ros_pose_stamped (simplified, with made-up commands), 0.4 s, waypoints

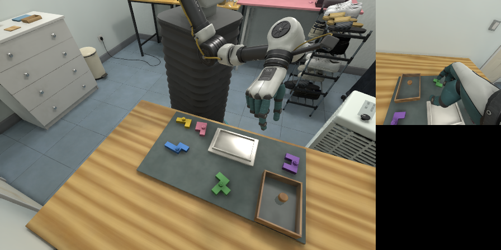R 548 -320 219, 42 -17 -89, -8 -99 15, 31, tips 15 15 125, 16 77 126, 6 44 74, -10 40 66, -22 39 60. Base. Camera 632 -685 569, -49 43 -76, 69 73 -4
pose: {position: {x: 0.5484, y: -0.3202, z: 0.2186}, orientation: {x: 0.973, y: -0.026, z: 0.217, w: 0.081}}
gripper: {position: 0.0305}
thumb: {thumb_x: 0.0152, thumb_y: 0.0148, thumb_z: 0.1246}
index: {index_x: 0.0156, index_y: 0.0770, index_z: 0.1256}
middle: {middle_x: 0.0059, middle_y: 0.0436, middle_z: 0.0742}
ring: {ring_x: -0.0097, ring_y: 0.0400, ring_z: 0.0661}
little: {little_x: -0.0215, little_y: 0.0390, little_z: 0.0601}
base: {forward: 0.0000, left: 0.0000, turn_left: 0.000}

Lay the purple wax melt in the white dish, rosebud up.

pose: {position: {x: 0.6061, y: -0.2780, z: 0.1420}, orientation: {x: 0.954, y: -0.027, z: 0.296, w: 0.046}}
gripper: {position: 0.0168}
thumb: {thumb_x: 0.0151, thumb_y: 0.0216, thumb_z: 0.1236}
index: {index_x: 0.0157, index_y: 0.0665, index_z: 0.1246}
middle: {middle_x: 0.0059, middle_y: 0.0436, middle_z: 0.0741}
ring: {ring_x: -0.0100, ring_y: 0.0394, ring_z: 0.0660}
little: {little_x: -0.0214, little_y: 0.0390, little_z: 0.0601}
base: {forward: 0.0000, left: -0.0001, turn_left: 0.001}
